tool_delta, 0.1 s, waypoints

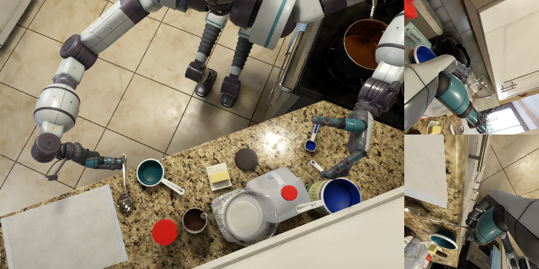R -310 1102 144, 100 0 -5, 0 100 0, 12, tips 22 42 154, 34 74 155, 9 75 155. L 318 762 142, -97 -16 -21, -19 -11 98, 119, tips 21 14 152, 30 -130 154, 6 -130 154. Camera 1101, 0 98 22, 100 0 0

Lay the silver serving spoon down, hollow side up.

R502500509500501500489t500506500i500494500m500494500 L500500500
